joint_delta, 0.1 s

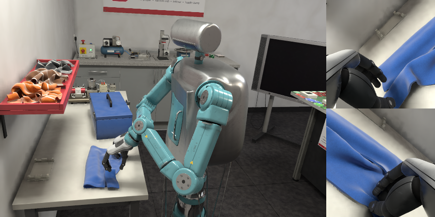R joints 36 23 -77 117 -2 -106 94, 362 -83 16, 2 -1 -100, 94 -35 2, 11, tips 15 32 124, 21 58 125, 4 58 125. L joints 22 23 -47 128 0 -97 50, 395 108 83, 2 0 -100, -100 1 -2, 32, tips 15 -23 124, 21 -70 125, 4 -71 125. Torso joints 387. Base. Camera 441 1133 768, -21 -91 -37, -98 20 6

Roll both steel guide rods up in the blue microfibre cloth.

R498502499497499505501493t500505500i500497501m500496501 L501500500499501500500500t500500500i499500501m500500500 B500500500
